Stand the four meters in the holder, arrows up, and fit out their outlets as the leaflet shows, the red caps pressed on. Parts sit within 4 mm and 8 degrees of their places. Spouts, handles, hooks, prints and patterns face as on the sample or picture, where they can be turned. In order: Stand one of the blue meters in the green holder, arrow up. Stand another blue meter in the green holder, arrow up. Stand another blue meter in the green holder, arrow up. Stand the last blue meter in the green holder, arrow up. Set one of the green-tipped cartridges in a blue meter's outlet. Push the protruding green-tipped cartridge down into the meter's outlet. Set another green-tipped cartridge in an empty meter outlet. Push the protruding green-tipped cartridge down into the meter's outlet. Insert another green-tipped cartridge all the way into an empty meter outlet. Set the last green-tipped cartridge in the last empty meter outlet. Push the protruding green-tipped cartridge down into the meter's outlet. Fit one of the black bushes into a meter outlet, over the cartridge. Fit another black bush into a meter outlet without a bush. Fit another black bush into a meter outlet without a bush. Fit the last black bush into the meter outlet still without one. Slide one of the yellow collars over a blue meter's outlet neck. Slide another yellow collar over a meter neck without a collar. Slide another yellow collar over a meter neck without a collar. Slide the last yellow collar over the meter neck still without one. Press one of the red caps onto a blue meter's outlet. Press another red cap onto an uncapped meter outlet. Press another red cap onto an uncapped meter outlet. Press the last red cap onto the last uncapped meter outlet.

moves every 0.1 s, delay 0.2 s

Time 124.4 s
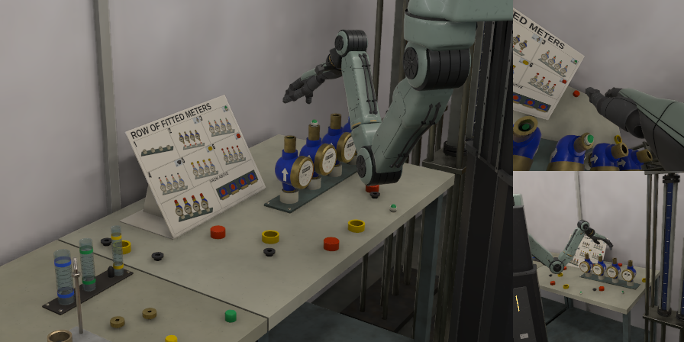C521 R544676810501600508443494582039t580613596i534665623m507677629r478651636e581686730

Rt498483512i489456529m498441527r501477514
Rt488466516i489417533m500393502r504421519
Rt474452509i495406516m502396461r507388480
Rt462448494i499439502m503438444r507415440
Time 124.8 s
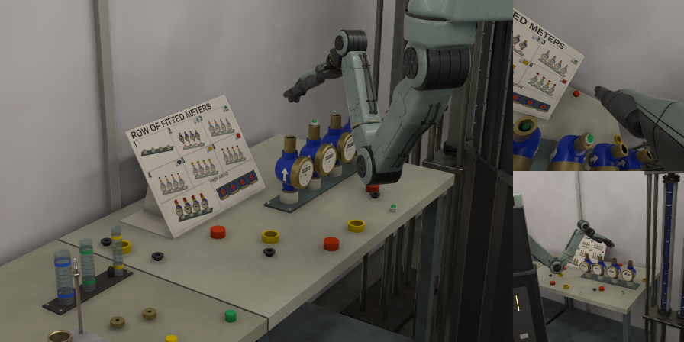C521 R544676810501600508443494582009t569612600i526641642m505639648r479652633e581686730

Rt471463493i500475497
Ri500495499
Ri500498499m500499493r500500494
R500500500500500501500t497498498i501493498r500500498
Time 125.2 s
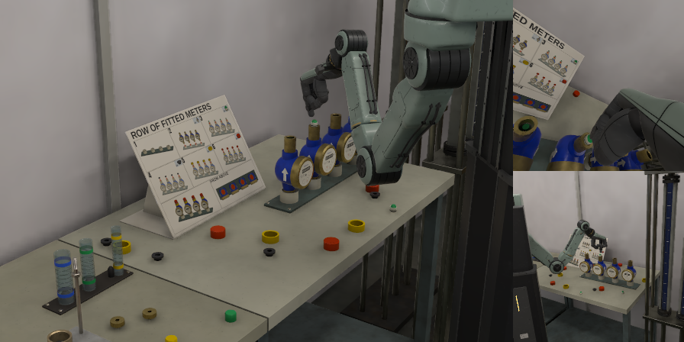C521 R544676810501600508443494582000t531556599i522566651m507553595r486549583e581686730

R502500500503500505500i500495499
R504501499505500510500
R506501498506499513500
R506501499507499514500
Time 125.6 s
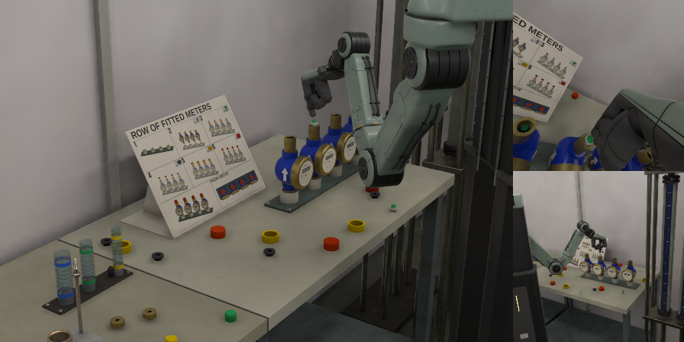C521 R545676810496599511443489581000t527553597i523558649m507552590r486549580e582687729

R505501499507500513500i500499500
R503501499505500511500
hold
R501501500
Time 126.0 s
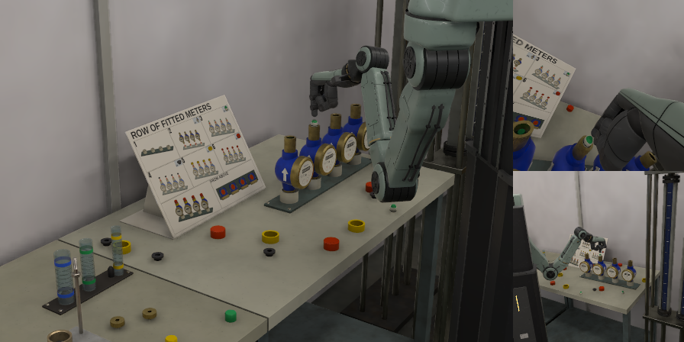C521 R546676810476595520447470579000t527553596i523558649m507552590r486549580e589693721

hold
hold
hold
hold
hold
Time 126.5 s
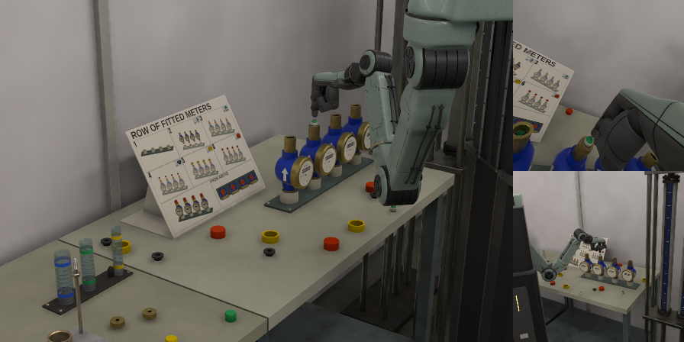C521 R546676810473594521447468579000t527553596i523557649m507552590r486549580e590694718

R500506501
R500511501501500501500
R500511501
R500509500500500500500
R500511500i500501500
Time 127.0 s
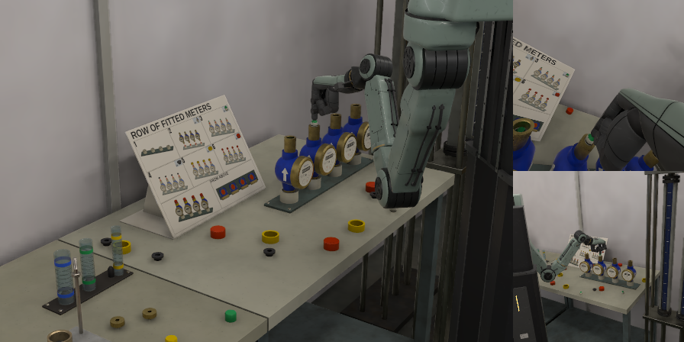C521 R546679811472594522448466578000t527553596i523557649m507552590r486549580e591695717

R499513500i500501500
R499514500i500501500
R499514500
R500514500i499503501
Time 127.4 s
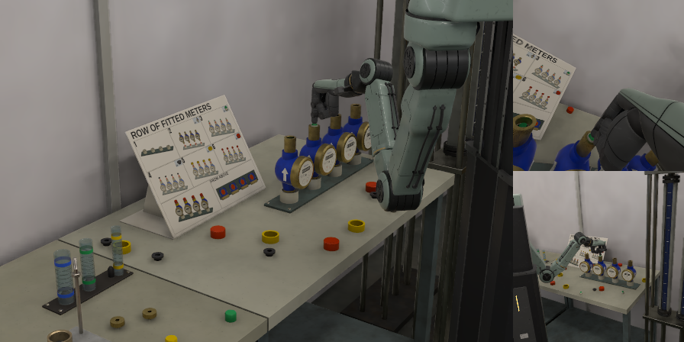C521 R546682811472594522448466578000t527552597i523557649m507552590r486549580e591696715

R500514500
R499514500
R499514500i500501500
hold
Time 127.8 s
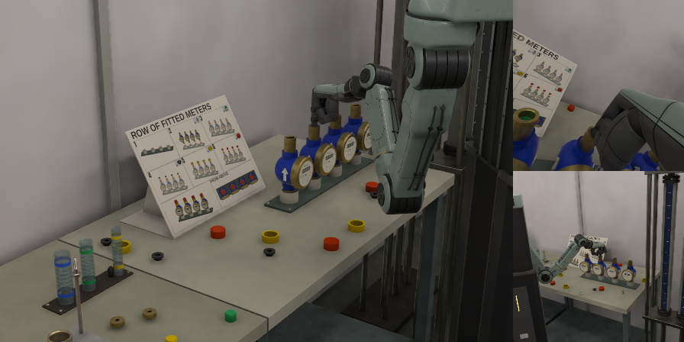C521 R546686810472594522448466578000t527552597i523558649m507552590r486549580e591697712

R499511501
Ri500502501
Ri499503501
hold
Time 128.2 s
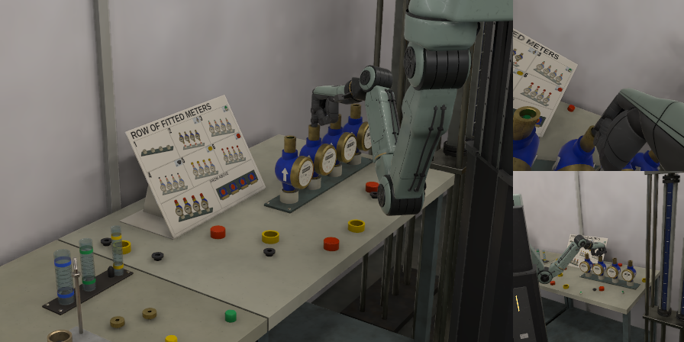C521 R546686810472593522448465578000t527552597i523557649m507552590r486549580e591698711

Ri499502501
hold
hold
hold
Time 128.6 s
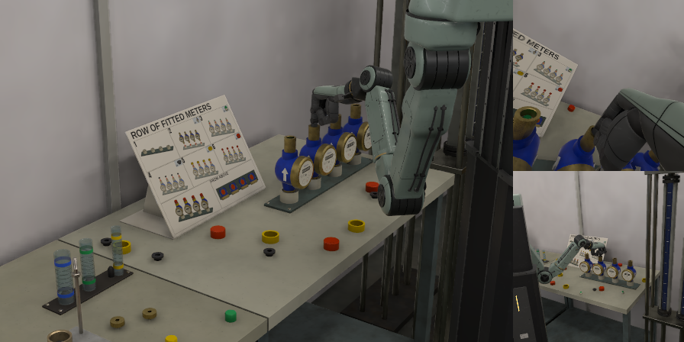C521 R546686810472593522448465578000t527553597i523558649m507552590r486549580e591698711

R500505501
R500499501
R499493502
R500487501
R500482500
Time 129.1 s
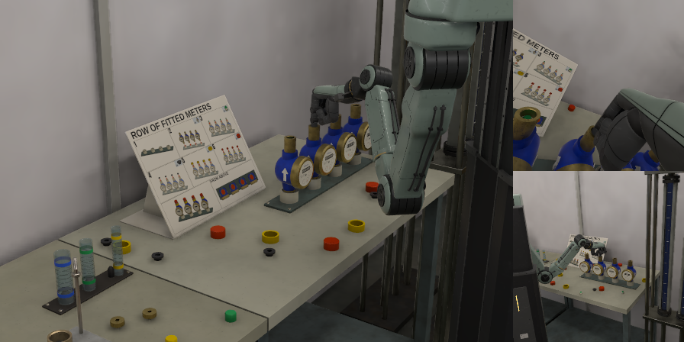C521 R546685810472594522448466578000t527553597i523558649m507552590r486549580e591698712

R500482499i500499500
R500489500
R500497500
hold
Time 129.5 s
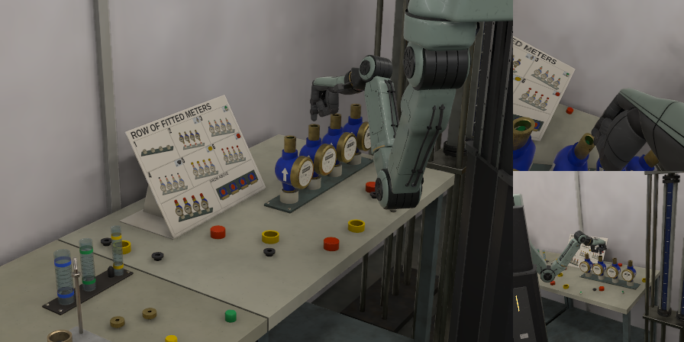C521 R546679810473594521448467579000t527553597i523559649m507552590r486549580e591695717

hold
Rt500501503i500503501m500500501
R500500500t499500518i499520504m500501513
Rt496480544i502543505m499513537
Rt494447548i503549502m499546554
